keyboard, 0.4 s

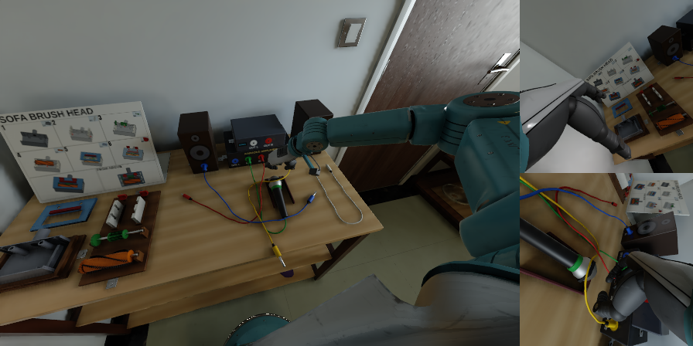R 81 461 453, 20 91 36, -98 15 16, 12, tips 18 28 107, 18 66 108, 6 43 74. L -478 113 74, 0 100 0, 39 0 -92, 96, tips 15 12 123, 21 -106 124, 4 -106 125. Base. Head -23 47. Camera 531, 0 73 68, 100 0 0

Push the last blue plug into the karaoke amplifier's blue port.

R> d71 f7 s63 i4 e20 j3
